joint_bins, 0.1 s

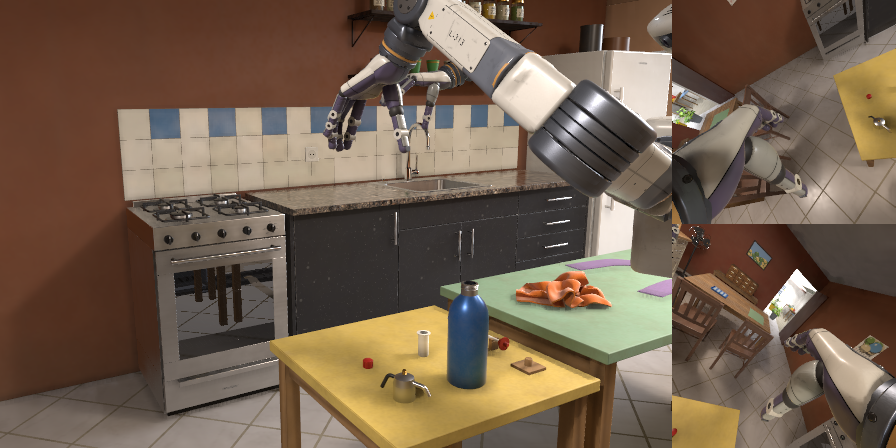R joints 96 25 -60 68 99 -58 -17, 687 -21 618, 28 40 -87, 44 75 49, 96, tips 15 -12 123, 21 106 124, 4 106 125, -13 107 122, -28 104 102. L joints 20 102 17 105 101 -86 18, 424 459 579, 0 0 -100, -100 0 0, 96, tips 15 12 123, 21 -106 124, 4 -106 125, -13 -107 122, -28 -104 102. Torso joints 763. Base. Camera -151 1212 641, 64 -74 -20, -76 -65 -1

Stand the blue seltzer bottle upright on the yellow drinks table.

129 123 130 121 128 113 119 255 128 128 128 128 128 128 128 128 128 128 128 128 128 128 128 128 128 128 128 128 128 128 255 128 128 128 128 128 128 128 128 128 128 128 128 128 128 128 128 128 128 128
